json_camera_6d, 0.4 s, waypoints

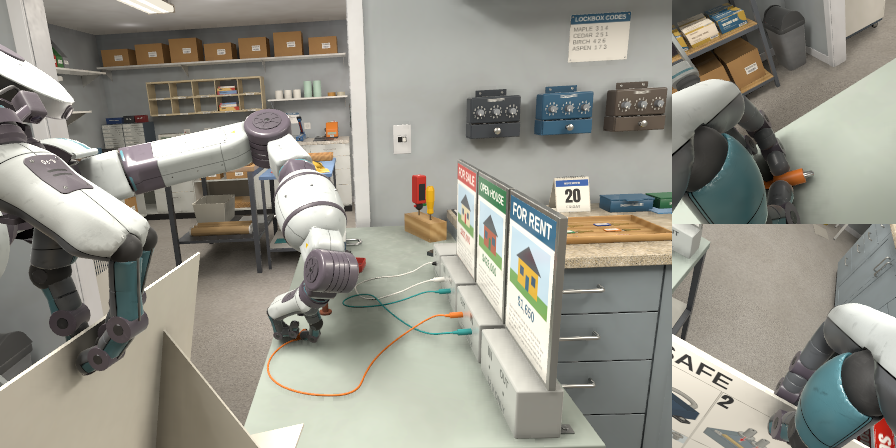R -202 100 401, -8 96 27, 98 12 -16, 0, tips 21 44 152, 28 60 153, 6 62 153. L -83 262 1071, 14 84 52, 95 4 -31, 0, tips 24 -43 133, 29 -69 135, 9 -54 87. Base. Camera 517, -5 -97 -25
{"right": {"position": [-0.202, 0.100, 0.401], "rotation": [0.181, -0.249, 0.951, 0.980, 0.122, -0.155], "gripper": 0.000, "thumb": [0.021, 0.044, 0.152], "index": [0.028, 0.060, 0.153], "middle": [0.006, 0.062, 0.153]}, "left": {"position": [-0.083, 0.262, 1.071], "rotation": [0.280, -0.537, 0.796, 0.950, 0.037, -0.310], "gripper": 0.000, "thumb": [0.024, -0.043, 0.133], "index": [0.029, -0.069, 0.135], "middle": [0.009, -0.054, 0.087]}, "base": [0.000, 0.000, 0.000]}

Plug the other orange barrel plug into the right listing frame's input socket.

{"right": {"position": [-0.202, 0.100, 0.401], "rotation": [0.181, -0.248, 0.952, 0.980, 0.122, -0.155], "gripper": 0.000, "thumb": [0.025, 0.073, 0.140], "index": [0.029, 0.040, 0.143], "middle": [0.007, 0.051, 0.148]}, "left": {"position": [-0.074, 0.232, 1.054], "rotation": [0.352, -0.531, 0.771, 0.913, 0.015, -0.407], "gripper": 0.000, "thumb": [0.026, -0.052, 0.129], "index": [0.029, -0.061, 0.131], "middle": [0.009, -0.054, 0.080]}, "base": [0.000, 0.000, 0.000]}
